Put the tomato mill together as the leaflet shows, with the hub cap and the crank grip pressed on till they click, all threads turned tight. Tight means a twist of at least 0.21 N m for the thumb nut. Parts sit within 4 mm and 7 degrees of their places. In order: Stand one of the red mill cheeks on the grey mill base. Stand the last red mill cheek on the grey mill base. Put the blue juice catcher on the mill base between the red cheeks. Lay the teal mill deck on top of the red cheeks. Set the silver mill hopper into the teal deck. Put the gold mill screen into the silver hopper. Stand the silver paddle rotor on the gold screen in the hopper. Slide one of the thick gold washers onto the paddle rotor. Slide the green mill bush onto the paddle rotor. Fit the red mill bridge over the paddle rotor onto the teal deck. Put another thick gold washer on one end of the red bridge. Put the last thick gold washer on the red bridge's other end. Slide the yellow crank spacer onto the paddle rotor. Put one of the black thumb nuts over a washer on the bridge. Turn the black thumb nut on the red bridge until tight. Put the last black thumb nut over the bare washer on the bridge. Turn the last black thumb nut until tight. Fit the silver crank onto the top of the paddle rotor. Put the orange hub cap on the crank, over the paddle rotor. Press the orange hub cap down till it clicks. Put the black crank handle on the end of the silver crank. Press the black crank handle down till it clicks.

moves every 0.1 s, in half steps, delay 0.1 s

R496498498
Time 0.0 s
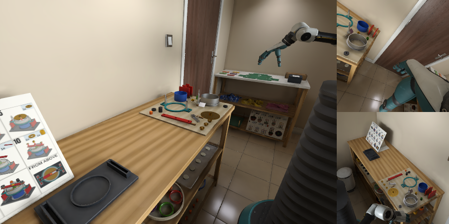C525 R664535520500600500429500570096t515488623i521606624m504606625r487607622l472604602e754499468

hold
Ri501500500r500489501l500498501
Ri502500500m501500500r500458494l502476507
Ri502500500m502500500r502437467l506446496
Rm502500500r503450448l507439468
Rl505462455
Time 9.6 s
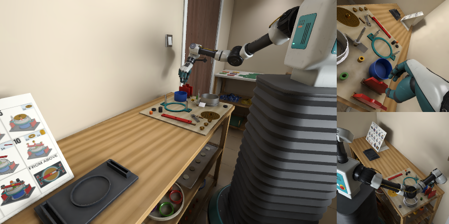C525 R531573550487599509443500418023t515527624i524565625m506566625r490540566l479539560e608522516

Rt500501500i500501500m500499500r500500499l500501500
R503510499i500502501m500501501r500500501l500500501
R503534499r500500501l500500501
R503550497498500499500
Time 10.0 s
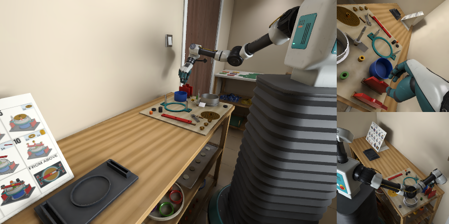C525 R531576551487599509443500418022t515529624i524565626m506565625r490540566l479539560e607523515

R502550496
R501540498
R502530496
R503518497t500505500i500494500m500495500
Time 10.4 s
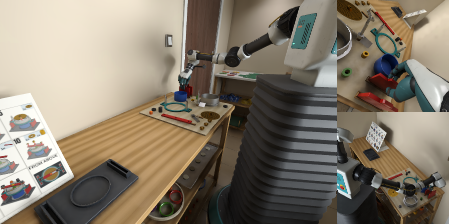C525 R531586551488599508443499418022t515528624i524565626m506565625r490540566l479539560e602523512

R504508495
Rt500505500i500494500m500495500
Rt500504500i500494500m500495500
Rt500504500i500494500m500495500
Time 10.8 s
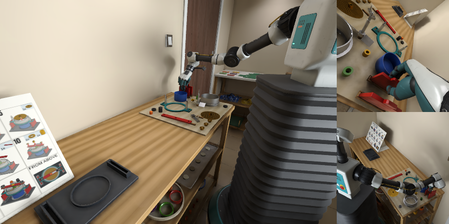C525 R531587551488599508443499418010t515534624i524558626m506559626r490540566l479539560e601523512

Rt500504500i500493500m500494500
Rt499500500i500498499m500494500
R503496497t500503499i499496499m500499499
Rt501510497i499495498m500498498r500500498l500500499
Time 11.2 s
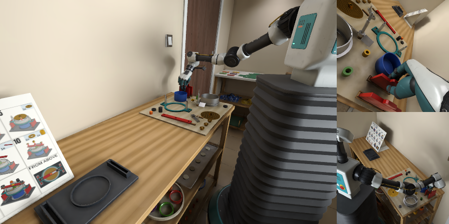C525 R531587551488599508443500418006t515534625i524554626m506554626r490540566l479539560e601523512

Rt501516495i498493498m500496497r500500497l501500497
R503486497t501516495i498492497m500494497r500500497
R504466495t501516495i498491497m499493497r500500497l501501497
R501442494502502501500i498490496m499493497r500500497
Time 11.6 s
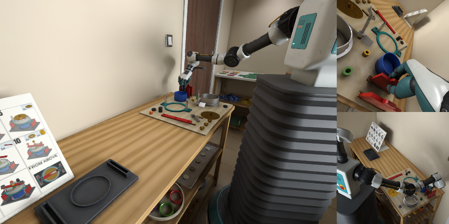C525 R531584551488599508443500418003t515536624i524554626m506555625r490540562l479540556e603524513

R493420486500504500500r500500497l500500498
R478412471500512500500t502515495r500500497l500500498
R456422451500520500500
R440434437500526500500i498492497r500501497l500501498
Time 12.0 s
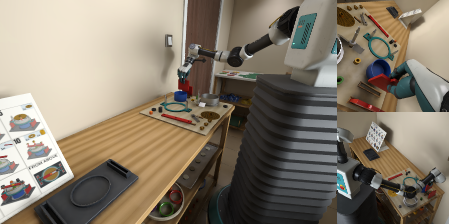C525 R526569546489599510436500423003t515536625i524553626m506555626r490540559l479540554e608524515

R432440429500528500500
R430442431500530500500
R432444431499530502500r499501499l500501498
R440446437499528502500
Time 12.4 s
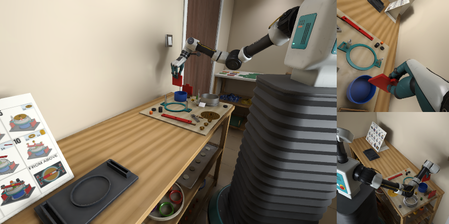C525 R511558532491599512422500438003t515536625i525553626m506555626r490541557l479541552e601529508

R450456448500522500500
R469470465500514500500t503515495r500501499
R487484484
hold
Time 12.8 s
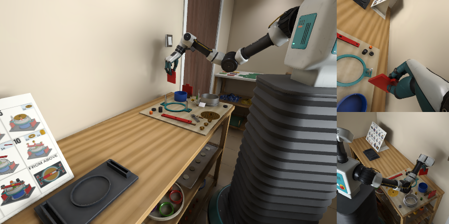C525 R504552525492599512415500447003t515536625i525553626m506555626r490542556l478542551e594530502

hold
hold
B501502505
B505507518
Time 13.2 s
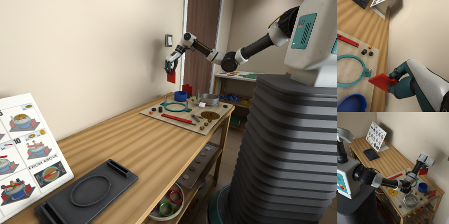C525 R504552525492599512416500446003t515536625i525553626m506555626r490542556l478542551e594530501

B510514536
B514520552
B515523562
B516524563
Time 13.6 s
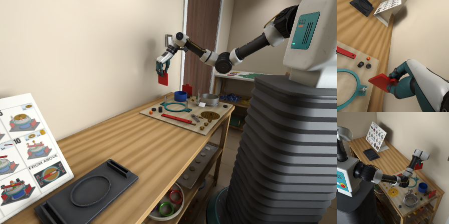C525 R479552493490599511425500434003t515536625i525553626m506555626r490542556l478542551e576530488

B514521555
B511516542
B505508523
B503504513
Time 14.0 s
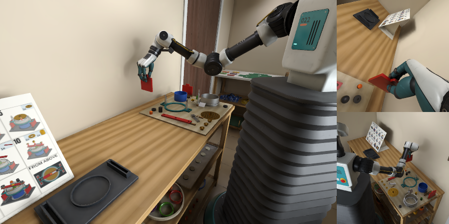C525 R467552471489599510432500426003t515536625i525553626m506555626r490542556l478542551e561530474

B507505519
B514511537
B519516553
B522519562
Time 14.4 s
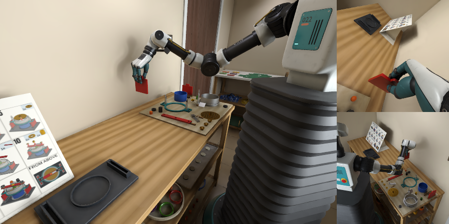C525 R457552453488599508440499420003t515536625i525553626m506555626r490542556l478542551e549530462

B523519562
B520517554
B514512540
B507506522
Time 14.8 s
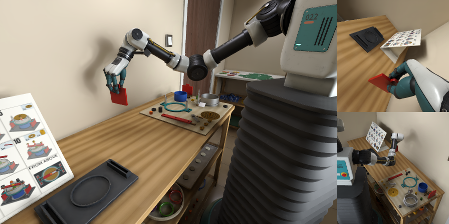C525 R441552414487599507453500412003t515536625i525553626m506555626r490542556l478542551e532530441

B504503513
B508504520
B515507538
B522510554
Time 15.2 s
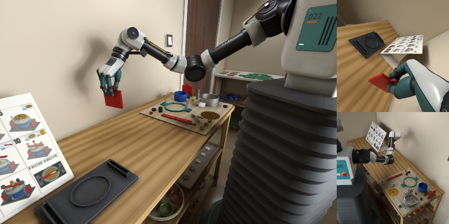C525 R439551403486599505459499409003t515536625i525553626m506555626r490542556l478542551e526530431

B526512562
B527512562
B523511555
Rt504516494i497491496r500501500 B517508541
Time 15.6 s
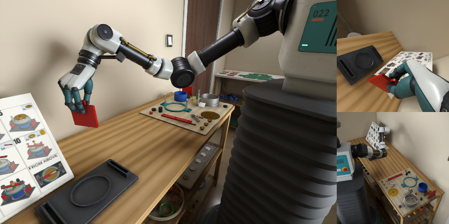C525 R428553359486599504476500403003t515536625i525553626m506555626r490542556l478542551e510530405

B509505523
hold
hold
hold
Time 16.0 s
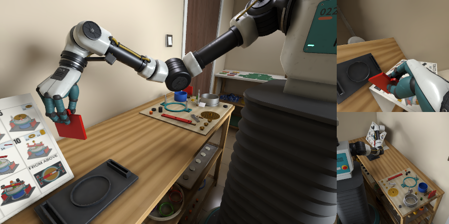C525 R428552351485599503479500402003t516536624i524554626m506555626r490543556l478542551e508530400

hold
hold
hold
hold
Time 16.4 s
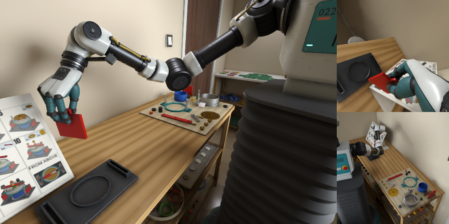C525 R428552350486599503479500402003t516536624i524554626m506555626r490543556l478542551e508530399

hold
hold
Rt502515495
R503500493500502500500
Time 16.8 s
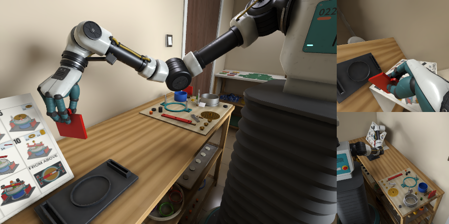C525 R428552351486599503479500402003t516536624i524554626m506555626r490543556l478542551e508530399

R505512469500510500500
R506526441499518502500
R508540416499526502500
R506546405499530502500
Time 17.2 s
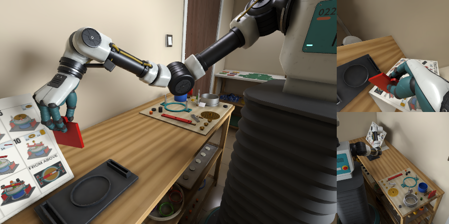C525 R428558340486599504468499405003t515536624i524554626m506555626r490543556l478542551e511534389

R509550399501532503500
R507550403501532503500
R506550409499530502500
R505550422499526502500
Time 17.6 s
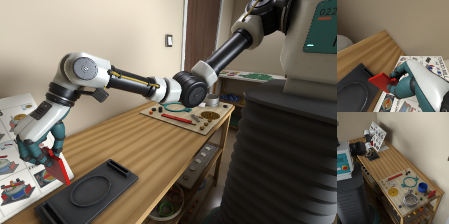C525 R429569320487599507448499415003t515536624i524554626m506555626r490543556l478542551e517536370

R507552444501520503500
R505546469501512503500
R503526488
hold
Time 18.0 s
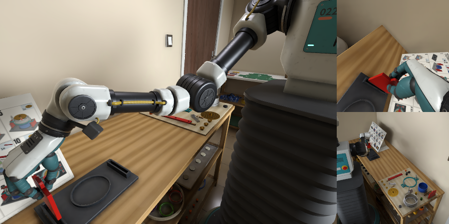C525 R429578312487599509440499420003t515536624i524554626m506555626r490543556l478542551e520535363

hold
hold
R502504501498496499500
R502510501497494501500
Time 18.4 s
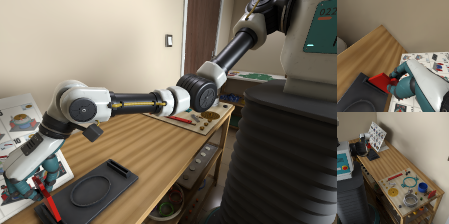C525 R429580312487599508441498419003t515536624i524554626m506555626r490543556l478542551e520535363

R501514503497494501500
R504516502
R502516501
R503516499
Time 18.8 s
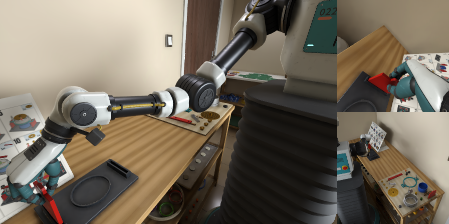C525 R429584312486599506443497418003t515536624i524554626m506555626r490543556l478542551e520536364

R503514499
R504514500
R504508500
hold
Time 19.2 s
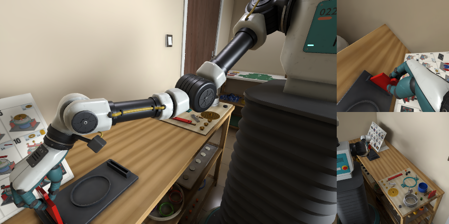C525 R429587312486599506443497418003t515536624i524554626m506555626r490543556l478542551e520536363

hold
R502498501t502512496i498493497m500495497
Rt501504499i499498499m500498499
Rt500499500i500501500m500501500
Rt500497500i500503500m500503500
Rt500495500i500505500m500505500
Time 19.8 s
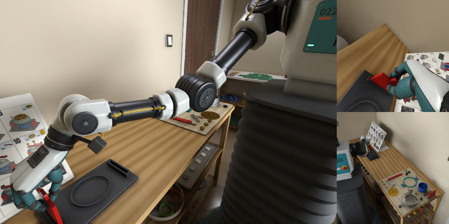C525 R429587312486599506443497418007t515534624i524556626m506556626r490543556l478542551e520535363

R503492499t500490500i500512500m500511500r500498503l500500503
R503468499t500495500i500509500m500508500r500497504l500499503
R503440503i500505500r500498506l501498506
R504428526502492501500l500499504
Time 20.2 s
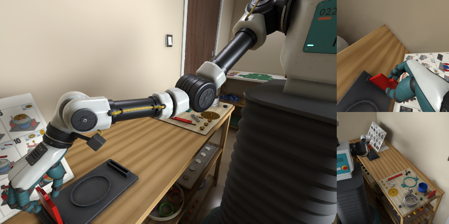C525 R429581312486599506443497418023t515528624i524566626m506566625r490540560l478540555e520536364

R504432552503484503500
R504454582505476504500r500500502l500500502
R502476601505472504500r500500502
R503490610505468504500r500500502
